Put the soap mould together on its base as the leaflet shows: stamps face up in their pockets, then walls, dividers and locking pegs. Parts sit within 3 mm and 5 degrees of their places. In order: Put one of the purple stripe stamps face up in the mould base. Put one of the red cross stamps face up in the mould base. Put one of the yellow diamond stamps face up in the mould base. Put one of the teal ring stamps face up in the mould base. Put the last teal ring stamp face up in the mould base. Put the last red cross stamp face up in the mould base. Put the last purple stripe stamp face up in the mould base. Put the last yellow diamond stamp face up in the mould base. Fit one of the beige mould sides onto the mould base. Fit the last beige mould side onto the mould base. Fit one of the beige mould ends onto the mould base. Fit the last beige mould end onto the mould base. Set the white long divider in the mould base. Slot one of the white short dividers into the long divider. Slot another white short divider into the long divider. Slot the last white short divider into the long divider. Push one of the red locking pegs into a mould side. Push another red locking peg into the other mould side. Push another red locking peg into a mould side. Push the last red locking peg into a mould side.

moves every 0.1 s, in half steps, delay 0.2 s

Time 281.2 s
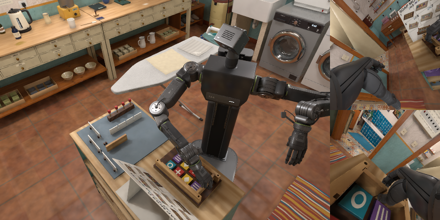C544 R545762384507599488568486428019t513524604i520555606m506555605r492534555l482534549e487716469 L629706390500600500538500592081t513510603i518411604m503410605r489410602l476412586e700686448

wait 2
R498462504500502500500
R491430509502510500500t500498500i500501500m500501500
R464420524502530500500
R431436543504554498500
R404460557506570496500
R392476563506580496500e431488577
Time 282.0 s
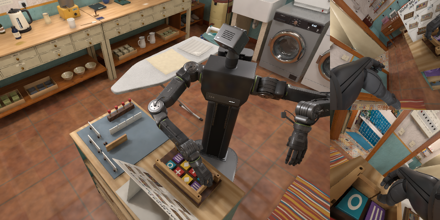C544 R542753386506599488561487422022t513522604i520556606m506556605r492534555l482533550e482711472 L630706390500600500538500592081t513510603i518411604m503410605r489410602l476412586e700686448

R386488568506582496500
R386494568506582496500
R386498568504582494500
R384500568504584494500
R384500568504584494500
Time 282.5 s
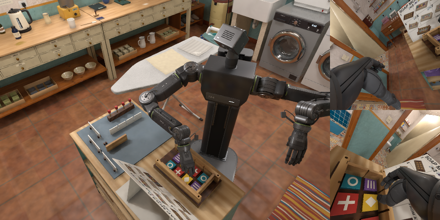C544 R521749398503599489512489401022t513522604i520556606m506556605r492534555l482533550e470710488 L629706390500600500538500592081t513510603i518411604m503410605r489410602l476412586e700686448

R382500568504584494500
R384500568502582494500e474488560
R384500568502582494500e472468556
R384500570502584494500e473452548
R384500568502584494500e475434540
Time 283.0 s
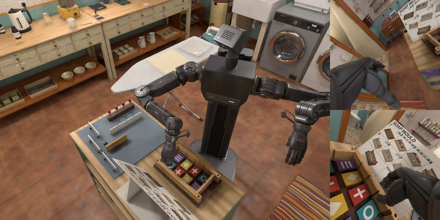C544 R498749411502599489457491410022t513522604i520556606m506556605r492534555l482533550e464709502 L629706390500600500538500592081t513510603i518411604m503410605r489410602l476412586e700686448

R384500568500584494500e476412534
R384500568500582494500e480394527
R382500570498584494500e487392523 Le500498498
R381498572498584494500e495400520
R379498572498586494500e499414516
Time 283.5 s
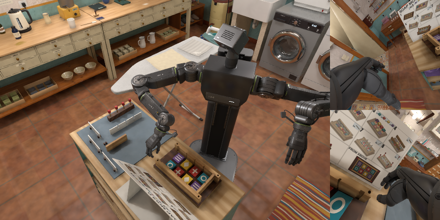C544 R476749424500599487415494447022t513522604i520556606m506556605r492534555l482533550e459692509 L629706390500600500538500592081t513510603i518411604m503410605r489410602l476412586e700686448

R381498572496586496500e503426512
R382498570496584496500e505434510
R382498570496584498500e506442506
R384498570496584498500e508454497
R384500570496584498500e508464493
